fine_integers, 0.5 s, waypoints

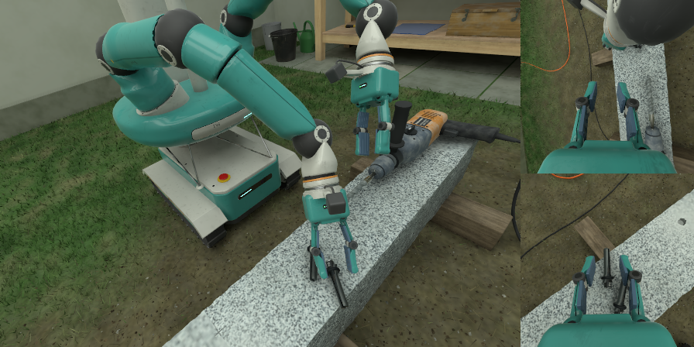R 721 -157 335, 53 -38 -76, -58 -81 0, 40. L 672 11 479, 37 -52 -77, -86 13 -50, 34. Camera 865 -382 762, -65 45 -61, 65 74 -15
72102,-15674,33475,26290,-8431,9778,4040,67195,1132,47884,17671,-23456,10544,3385

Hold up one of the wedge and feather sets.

73663,-16586,28748,26262,-8431,9864,4040,67234,1122,47876,17680,-23447,10571,3384
